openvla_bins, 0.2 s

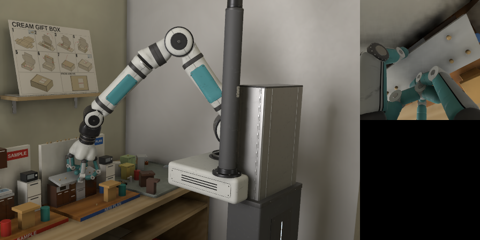R -392 212 1425, -32 90 31, 77 43 -46, 65, tips 0 -45 147, -13 4 122, 19 34 135, -19 34 135, 20 7 93. Base. Camera 534, 3 -99 -14

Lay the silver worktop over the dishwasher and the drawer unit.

127 131 129 128 128 128 81 128 128 128 128 128 128 128 128 128 128 128 128 128 128 128 128 128 128
